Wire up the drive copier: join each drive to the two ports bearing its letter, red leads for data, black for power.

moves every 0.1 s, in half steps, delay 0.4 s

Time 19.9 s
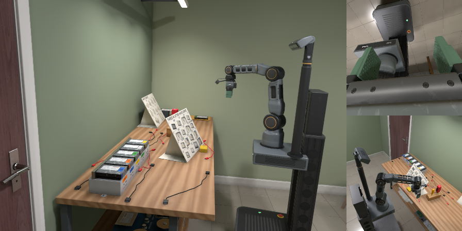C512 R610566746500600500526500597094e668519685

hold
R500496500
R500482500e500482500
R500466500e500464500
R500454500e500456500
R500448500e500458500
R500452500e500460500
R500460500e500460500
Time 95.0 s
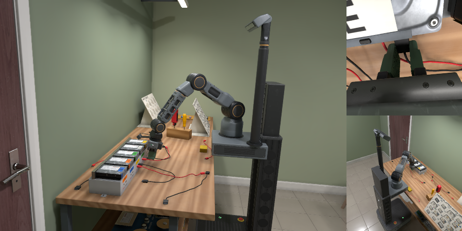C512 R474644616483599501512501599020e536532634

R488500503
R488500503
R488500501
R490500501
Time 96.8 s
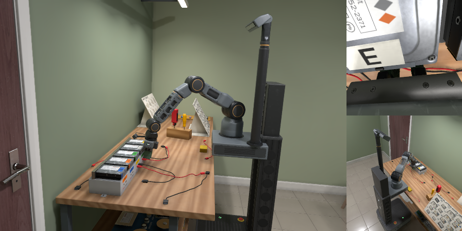C512 R468644617485599502513500599020e533536635

hold
hold
R504500498500500500510
R504500498500500500505
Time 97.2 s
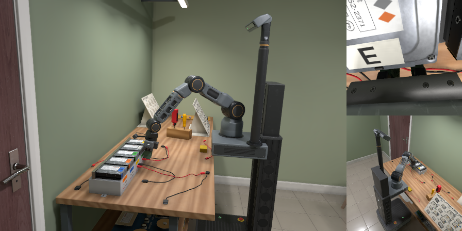C512 R468644617483599501513501599020e534535635

hold
hold
R502498498
R502488498
R506474501500500498512
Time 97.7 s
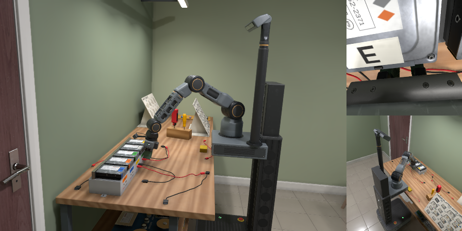C512 R468644617483598501513501599025e534535635

R514452500500504500500
R524436503500508500500
R535430528500514500500
R542440559500522500500
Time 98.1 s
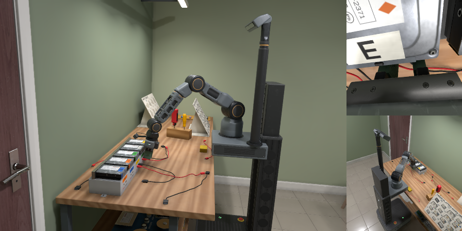C512 R469642617483599501512501599025e535533635

R536468591500528500500
R528496610500532498500
R523510617500534498500
R523514619502536500500
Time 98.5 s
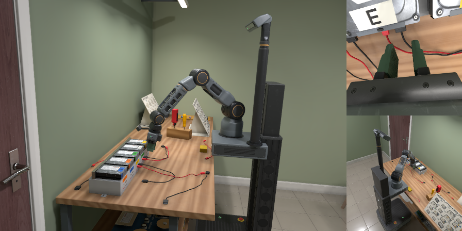C512 R475629621483598503521501598036e544520639

R523516619502536500500
R523516619500536498500
R521516619500536500500
R521516617502534500500
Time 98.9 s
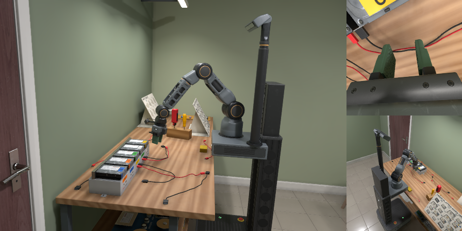C512 R481628645484599507544501590037e546516650

R523518617502532500500
R522522611502528500500
R516536588502520498500
R509546559502514498500
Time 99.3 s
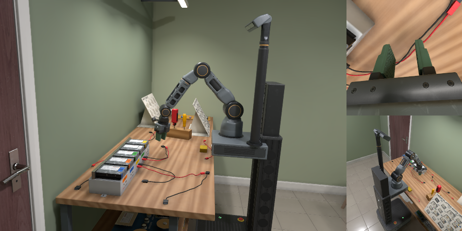C512 R486631671487599510566501575037e546516662

R503542530
R501530508500502500500
R500514500
hold
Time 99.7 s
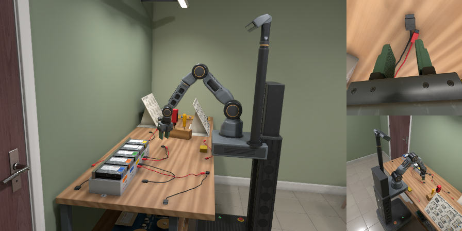C512 R490637692490599513579500561037e543521672

R500500500
hold
R500502500500500500490
R498504502
